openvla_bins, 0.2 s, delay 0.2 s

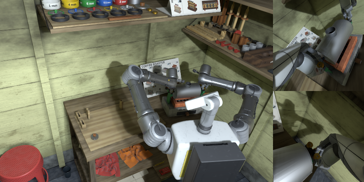R 551 -31 1796, -7 81 58, 71 -37 60, 19, tips 15 31 134, 25 66 136, 7 66 135, -11 46 60. L 277 -7 1730, -6 81 58, -28 55 -79, 18, tips 16 -33 134, 27 -67 136, 6 -66 135, -11 -47 61. Base. Camera 1202, 7 -81 -58

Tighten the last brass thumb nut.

127 128 127 128 128 128 11 128 128 128 128 128 128 128 128 128 128 128 128 128 128 127 128 128 128 7 128 127 128 128 128 128 128 128 128 128 128 128 128 128 128
